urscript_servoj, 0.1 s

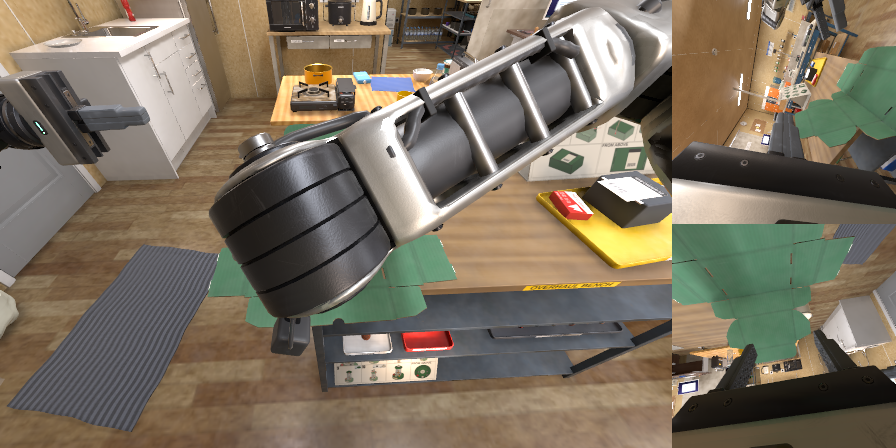R joints 106 7 -91 130 59 -99 112, 350 43 1074, 72 14 -68, -18 98 0, 80. L joints 39 46 -5 77 133 -89 30, 487 278 1145, 14 -99 0, -7 -1 -100, 0. Torso joints 427. Base. Head 0 46. Camera 121 0 1302, 70 -1 -72, -1 -100 0
servoj([1.8437, 0.1187, -1.5941, 2.2744, 1.0294, -1.7199, 1.9575]) # right
rq_move(70) # right
servoj([0.6817, 0.8093, -0.0843, 1.3361, 2.3130, -1.5560, 0.5241]) # left
rq_move(255) # left
set_torso([0.427])
set_base([0.000, 0.000, 0.0000])
set_head([-0.0067, 0.7981])

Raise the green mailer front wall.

servoj([1.8426, 0.1205, -1.5947, 2.2718, 1.0283, -1.7171, 1.9546]) # right
servoj([0.6874, 0.8057, -0.0892, 1.3301, 2.3094, -1.5560, 0.5237]) # left
set_base([-0.044, -0.001, 0.0645])
